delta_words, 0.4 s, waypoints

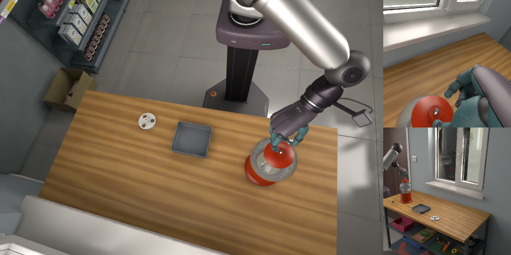R 188 590 152, 10 95 -31, -96 0 -29, 24, tips 15 20 125, 15 74 125, 6 43 74, -10 40 66, -21 40 60. Base. Camera 939, -13 93 35, 99 14 0

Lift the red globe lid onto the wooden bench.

R left 3 down 48 near 6 tipnear 1 cw 1t500499500i500500500m500500500r499499500l500500500
